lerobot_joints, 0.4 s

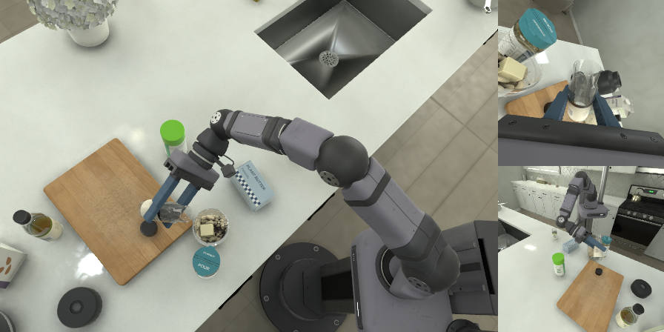R joints 36 57 73 71 75 -5, 627 -100 180, 52 75 -41, 64 -2 77, 48. Torso joints 928. Camera 499 86 1024, -9 -37 -93, -99 -2 11
{"j1.pos": 35.6, "j2.pos": 57.0, "j3.pos": 73.2, "j4.pos": 70.6, "j5.pos": 75.1, "j6.pos": -5.4, "grip.pos": 38, "t1.pos": 927.6}

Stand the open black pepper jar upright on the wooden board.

{"j1.pos": 29.2, "j2.pos": 63.7, "j3.pos": 63.8, "j4.pos": 76.0, "j5.pos": 59.8, "j6.pos": 35.5, "grip.pos": 30, "t1.pos": 927.6}
